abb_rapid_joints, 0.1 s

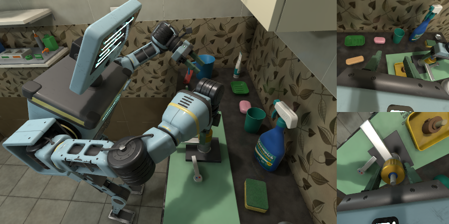R joints 135 12 -89 72 -78 98 -107, 571 -37 110, -1 0 -100, 21 98 0, 62. L joints 131 57 -60 127 72 -89 -124, 517 222 260, 77 -16 -61, -20 -98 0, 60. Torso joints 332. Base. Camera 572 -519 662, -21 72 -67, 97 22 -7
T_ROB_R: MoveAbsJ [135.4,11.7,-88.7,72.0,-78.4,97.7,-106.6], vmax, fine, tool0;
T_ROB_R: g_MoveTo 61.6;
T_ROB_L: MoveAbsJ [131.2,56.5,-59.9,126.9,72.4,-89.3,-124.0], vmax, fine, tool0;
T_ROB_L: g_MoveTo 60.3;
Set_torso [331.7];
Set_base [0.0,0.0,0.0];

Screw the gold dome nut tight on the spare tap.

T_ROB_R: MoveAbsJ [136.2,11.7,-89.4,72.0,-77.6,97.4,-108.2], vmax, fine, tool0;
T_ROB_L: MoveAbsJ [131.6,56.3,-59.7,126.7,72.6,-89.6,-124.1], vmax, fine, tool0;
Set_torso [329.6];
